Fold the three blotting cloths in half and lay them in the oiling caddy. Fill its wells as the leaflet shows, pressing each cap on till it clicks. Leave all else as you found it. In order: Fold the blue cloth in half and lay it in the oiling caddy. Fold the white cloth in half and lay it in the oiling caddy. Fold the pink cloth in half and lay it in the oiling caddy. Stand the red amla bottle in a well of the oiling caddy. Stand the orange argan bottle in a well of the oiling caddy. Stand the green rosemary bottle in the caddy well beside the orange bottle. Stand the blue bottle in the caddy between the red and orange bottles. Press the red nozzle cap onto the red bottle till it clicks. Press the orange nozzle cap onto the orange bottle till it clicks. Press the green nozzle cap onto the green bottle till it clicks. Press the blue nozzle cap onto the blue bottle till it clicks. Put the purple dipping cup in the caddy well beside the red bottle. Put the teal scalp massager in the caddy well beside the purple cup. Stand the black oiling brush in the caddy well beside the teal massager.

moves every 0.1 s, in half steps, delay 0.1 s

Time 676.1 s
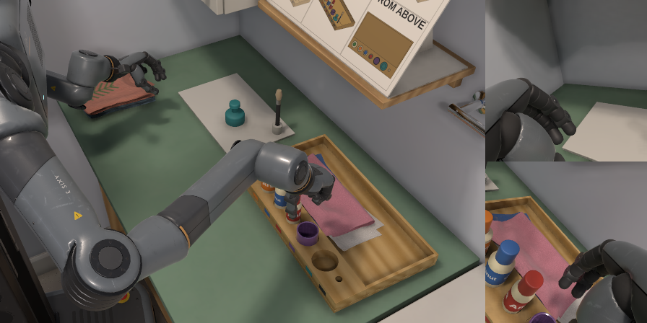C544 R527712447498600502570500571054t517511624i527581625m506582625r487540566e448656366 L439714555554584511479526406030t517477624i526430625m506429624r487460567e320670538

R464490550500496500500
R465498559500496500500e510512517
R463496563500494500500e512514522
R461496568500494500500
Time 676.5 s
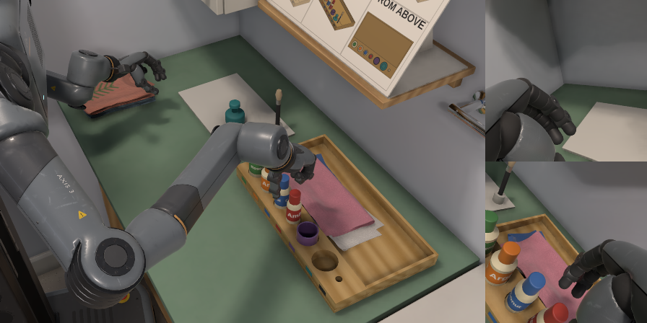C544 R520709457499600502568500573054t517511624i527581625m506582625r487540567e449658367 L439714555554584511479526406030t517477624i526430625m506429624r487460567e320670538

R457498573500494500500
R456498575500494500500
R456498575500496500500
R456498575500496500500
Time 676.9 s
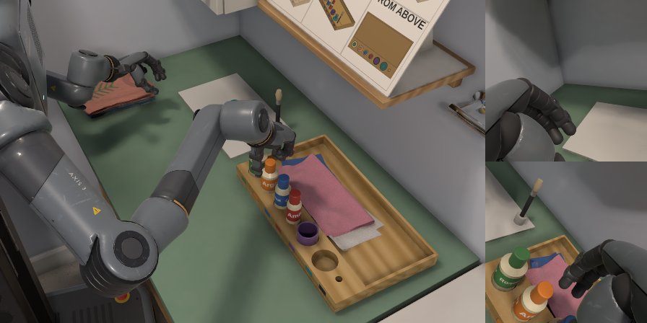C544 R510708475499600501564500577054t517511624i527581625m506582625r487540567e452663375 L439714555554584511479526406030t517477624i526430625m506429624r487460567e320670538

R458498576501494498500
R460498572501494498500
R463500569500494500500
R467504569500494500500
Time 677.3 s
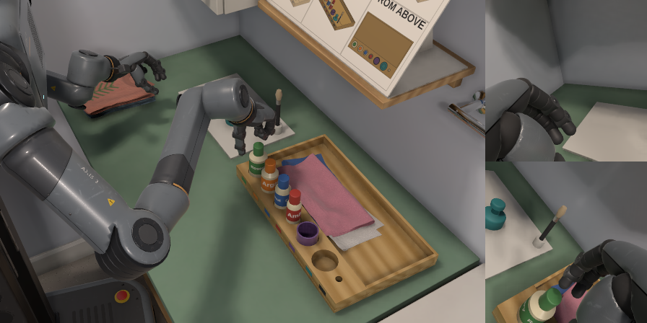C544 R501708491499600501561499579054t517511624i527581625m506582625r487540567e454669386 L439714555554584511479526406030t517477624i526430625m506429624r487460567e320670538

R473506571500494500500
R477508573
R480512576501496498500
R483516577501494498500e512502565
